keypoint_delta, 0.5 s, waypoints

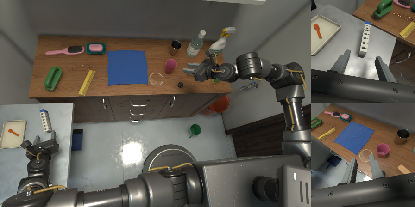R 267 682 438, -56 68 48, 65 -1 76, 29. L -404 882 117, -30 63 72, 92 0 39, 60. Camera 952, 14 93 33, 99 -15 0

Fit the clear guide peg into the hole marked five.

R500500500 L509468477502501501502501501
